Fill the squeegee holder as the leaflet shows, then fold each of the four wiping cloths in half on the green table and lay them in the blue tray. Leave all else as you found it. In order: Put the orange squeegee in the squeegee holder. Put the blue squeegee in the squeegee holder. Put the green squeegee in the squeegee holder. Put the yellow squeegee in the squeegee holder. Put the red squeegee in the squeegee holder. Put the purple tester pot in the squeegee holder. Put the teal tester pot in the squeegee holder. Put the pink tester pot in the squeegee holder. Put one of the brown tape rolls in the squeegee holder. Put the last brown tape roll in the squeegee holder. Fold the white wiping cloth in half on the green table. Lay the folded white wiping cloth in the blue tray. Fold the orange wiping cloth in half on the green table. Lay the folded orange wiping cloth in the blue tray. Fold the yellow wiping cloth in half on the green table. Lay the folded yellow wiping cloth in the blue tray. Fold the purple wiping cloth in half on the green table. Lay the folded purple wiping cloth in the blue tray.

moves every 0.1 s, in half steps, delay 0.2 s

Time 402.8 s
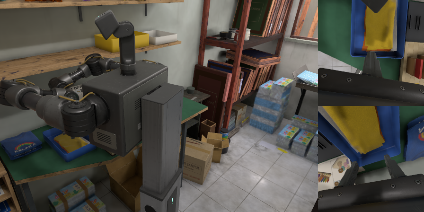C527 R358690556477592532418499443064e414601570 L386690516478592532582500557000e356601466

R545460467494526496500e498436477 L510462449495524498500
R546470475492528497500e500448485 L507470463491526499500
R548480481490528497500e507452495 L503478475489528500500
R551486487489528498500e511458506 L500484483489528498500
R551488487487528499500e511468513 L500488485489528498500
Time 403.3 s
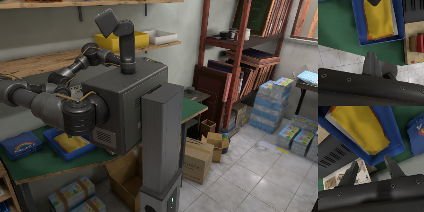C527 R369681548485594532408498462064e413586565 L388681504486594531592501538000e351591454

R551488487487530499500e512480519 L499488487487528501500
R550488485489530498500e513484523 L501490487487530501500
R549490487489528498500e514482520 L501490487487528501500
R549488487489528500500e515474518 L500488485489528500500
R548488486487528501500e517478521 L499488486489528500500
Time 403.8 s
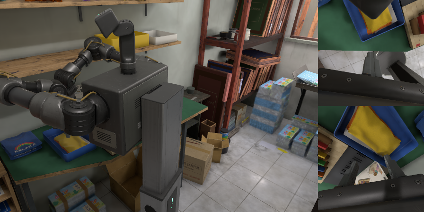C527 R381677545493597524401496486064e416578568 L388678501493597524599504514000e349587450

R548488486487530501500e517486528 L499488486489530500500
R548488486487530499500 L499488486487530501500
R548488486489528498500 L499488487487528501500
R549490487489528498500 L501488487487528499500
R548488486489528500500 L500488485489528498500
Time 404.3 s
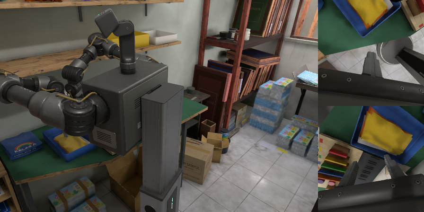C527 R393674541497599515401495512064e420574574 L387675497498599515599504488000e349583447

R548488486489528500500 L499488486489528500500
R545488484489528500500 L499488486489528500500
R541490488489526500500 L499488487489526500500
R537492490489522500500 L498490490492522501500
R531494492491518499500 L498492490492518501500
